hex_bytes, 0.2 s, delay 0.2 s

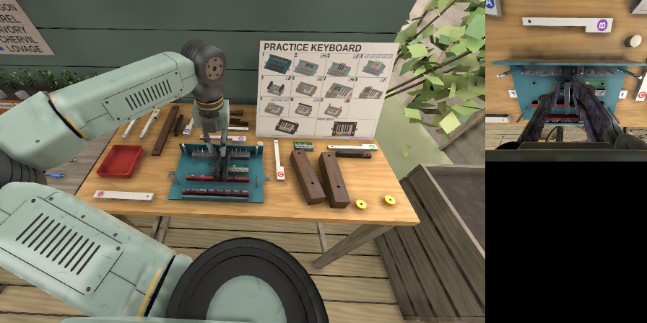R -77 420 388, 0 100 0, 100 0 -4, 25. Base. Camera 497, 0 78 62, 100 0 0

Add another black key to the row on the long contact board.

A075F78038087EB7E3CB4800800800
